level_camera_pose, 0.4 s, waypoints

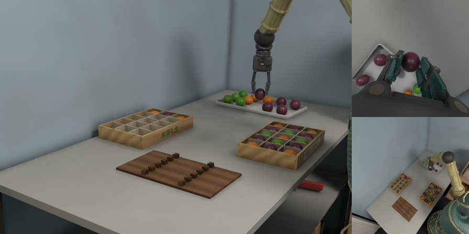R 388 407 1910, 1 100 0, -98 1 18, 42. Base. Camera 1321, 1 28 96, 100 -3 0
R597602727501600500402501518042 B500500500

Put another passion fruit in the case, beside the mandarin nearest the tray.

R564602708500600500402500480039
